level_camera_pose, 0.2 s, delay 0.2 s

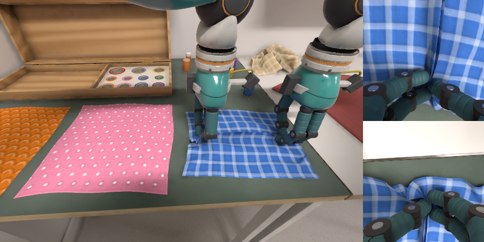R 220 248 240, 1 100 0, 5 0 -100, 0, tips 0 0 145, 12 12 147, -12 13 146. L 50 249 245, -1 100 0, 6 0 -100, 0, tips 0 15 144, 12 -2 144, -12 3 145. Base. Head -3 42. Camera 265, 0 67 74, 100 0 0
R555562310501600500505500400000t500500500i500500500m500500500 L512562311499600500506500400000t500500500i500500500m500500500 B500500500 E500500

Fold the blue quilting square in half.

R555559310501600500505500400000t500509495i500490496m500492498 L512559311499600500506500400000t500493498i500501500m500506497
